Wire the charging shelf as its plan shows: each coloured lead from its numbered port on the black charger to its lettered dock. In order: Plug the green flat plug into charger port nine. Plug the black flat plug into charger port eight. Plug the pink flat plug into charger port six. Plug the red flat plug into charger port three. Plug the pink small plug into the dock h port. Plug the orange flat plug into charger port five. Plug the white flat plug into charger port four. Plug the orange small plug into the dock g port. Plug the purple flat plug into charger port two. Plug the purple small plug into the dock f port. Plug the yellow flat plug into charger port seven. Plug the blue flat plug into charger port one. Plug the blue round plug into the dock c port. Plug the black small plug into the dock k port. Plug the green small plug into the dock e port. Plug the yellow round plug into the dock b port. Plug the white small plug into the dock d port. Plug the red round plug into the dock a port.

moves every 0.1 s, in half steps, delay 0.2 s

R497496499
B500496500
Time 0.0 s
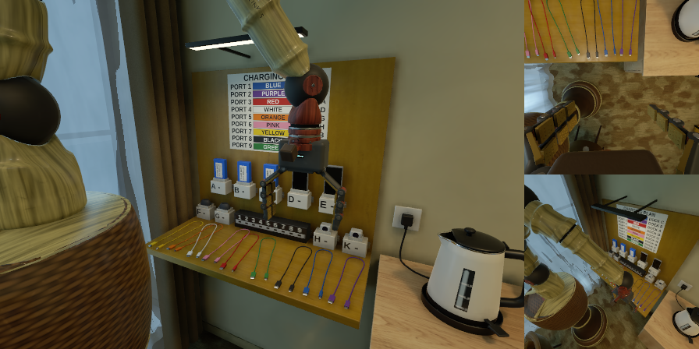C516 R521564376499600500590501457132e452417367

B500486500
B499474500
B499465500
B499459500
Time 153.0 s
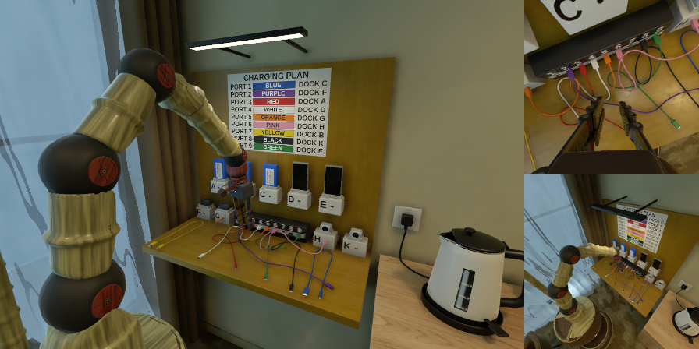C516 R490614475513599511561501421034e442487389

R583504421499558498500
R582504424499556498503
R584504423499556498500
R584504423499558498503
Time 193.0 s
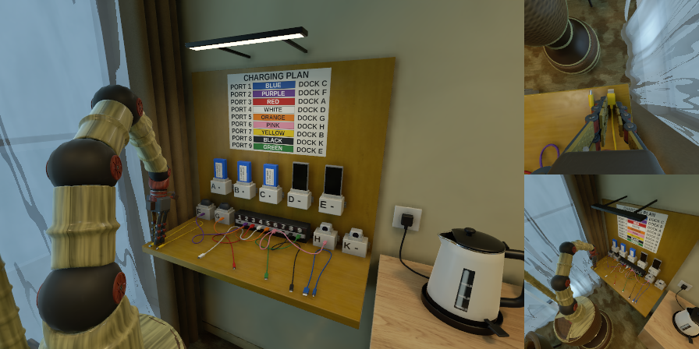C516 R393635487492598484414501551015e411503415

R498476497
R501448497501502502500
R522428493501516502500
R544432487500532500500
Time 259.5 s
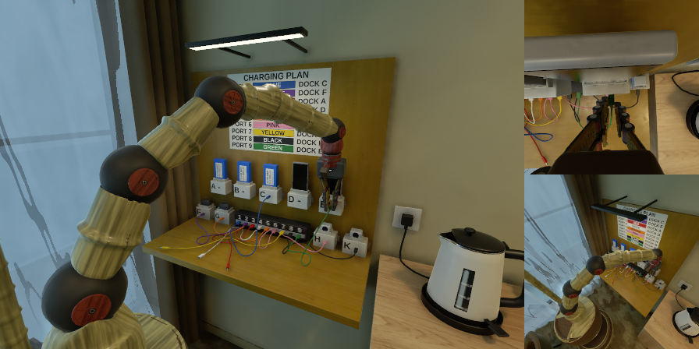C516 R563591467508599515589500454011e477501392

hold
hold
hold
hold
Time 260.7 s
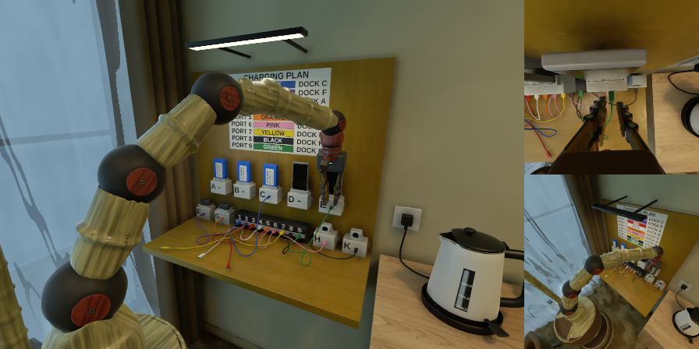C516 R562583465508599515589499454020e476499390

R424500437498484501516
R408514466497474502500
R396522497497466502520
R392526512496462500500
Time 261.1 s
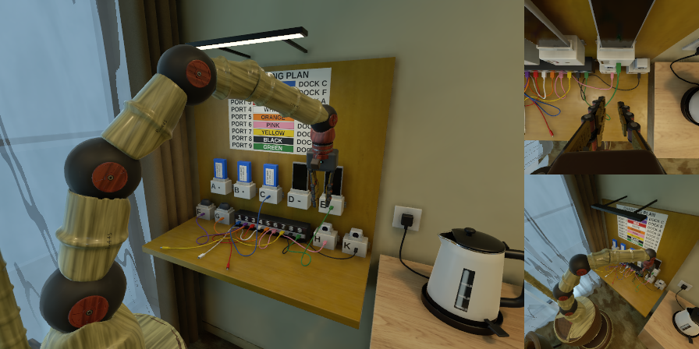C516 R549581451507599515593499462028e464489380

R393526514496460500509
R393524514497460502500
R393524514499460503500
R394524515499460503500
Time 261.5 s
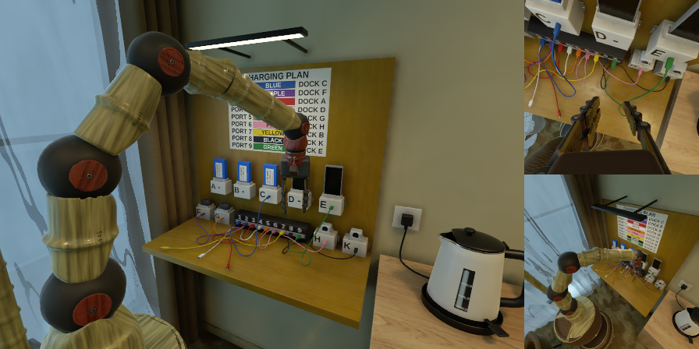C516 R526587454503599514599499490050e453484376

R395524517498460501500
R395526517498460501500
R395526517498460501500
R395524517498460501500
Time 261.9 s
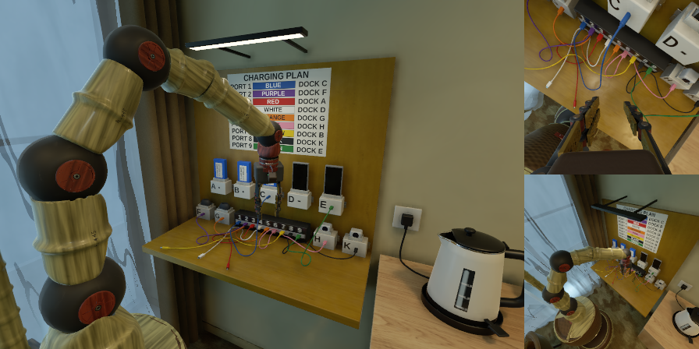C516 R500594458498599513597499524050e443482374

R395524517498460501500
R395524517498460501500
R395526517498460501500
R396526516498460501500
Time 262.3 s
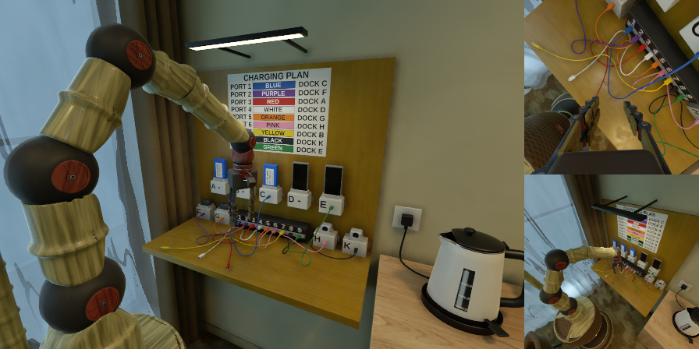C516 R477600462495599510586499552050e436482374

R396524516499460503500
R396524516499458503500
R396526516498458501500
R396526516500460500500
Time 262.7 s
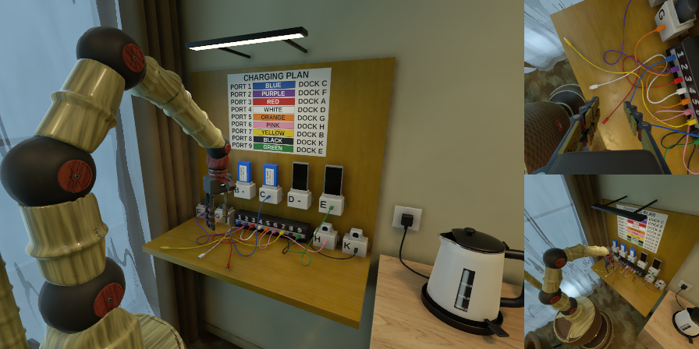C516 R457606465493600507569500572050e432482376

R397526518500460500500
R397524518500460500500
R397524518499460503500
R397526518499462503500
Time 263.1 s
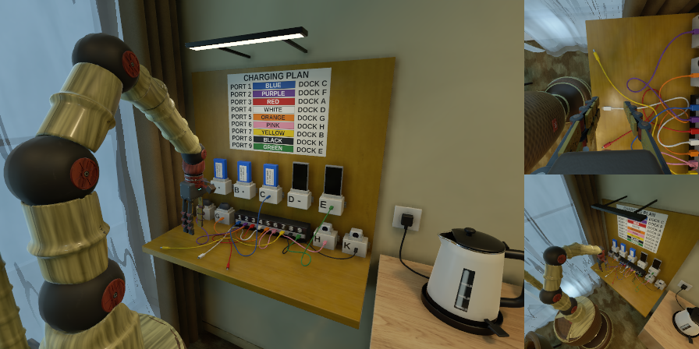C516 R432613470493600503540500592049e426484382

R404528516501464502500
R423534516501468502500
R443540515501476502500
R471540514501488502500
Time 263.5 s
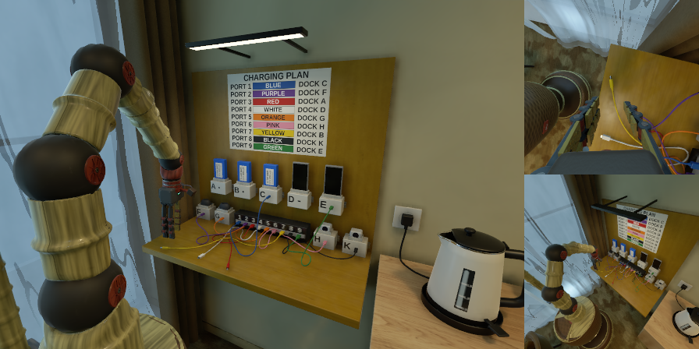C516 R412620473493600500514501599050e420487390

R492534510501496502500
R502518503
hold
R502496499
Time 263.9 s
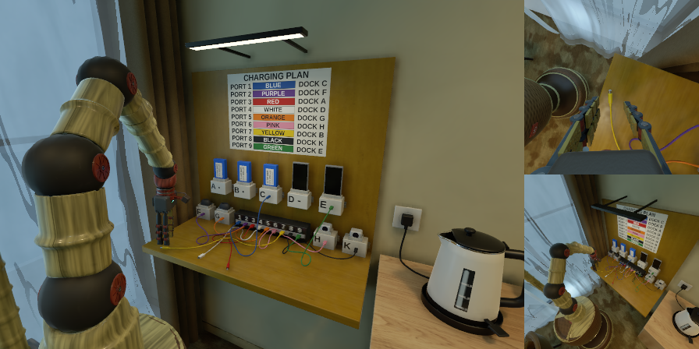C516 R408628476492600499508501600050e418491396

hold
hold
R501498497
hold
